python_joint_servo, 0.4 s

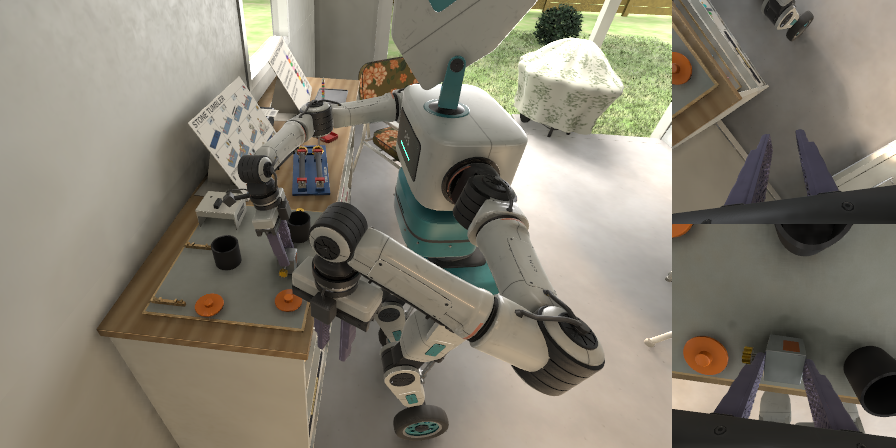R joints 85 -5 -86 62 -85 94 76, 444 78 59, -20 3 -98, -16 -99 0, 50. L joints 101 88 -81 115 -81 108 -96, 340 430 179, 0 0 -100, -82 58 0, 32. Torso joints 369. Base. Camera 372 787 750, -6 -77 -64, -100 6 2
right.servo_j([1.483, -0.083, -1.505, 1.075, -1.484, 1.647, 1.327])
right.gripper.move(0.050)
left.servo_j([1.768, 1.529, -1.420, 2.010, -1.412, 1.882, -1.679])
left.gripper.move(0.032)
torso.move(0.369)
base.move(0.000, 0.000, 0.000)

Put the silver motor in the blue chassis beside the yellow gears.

right.servo_j([1.506, -0.075, -1.490, 1.093, -1.471, 1.664, 1.340])
right.gripper.move(0.040)
left.servo_j([1.768, 1.531, -1.419, 2.012, -1.412, 1.882, -1.679])
